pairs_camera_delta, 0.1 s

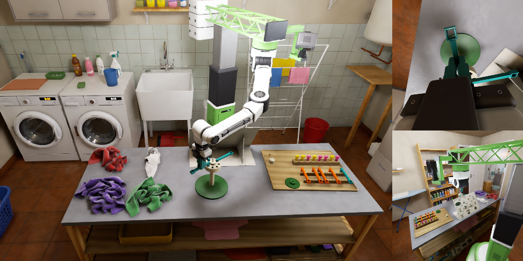R 26 180 1279, -1 83 56, -64 -43 63, 9. Base. Camera 1074, 0 -83 -56

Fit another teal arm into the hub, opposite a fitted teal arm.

position x=+0 y=+4 z=+2 rotation rx=-0.1 ry=+0.0 rz=+0.0 grip=-9
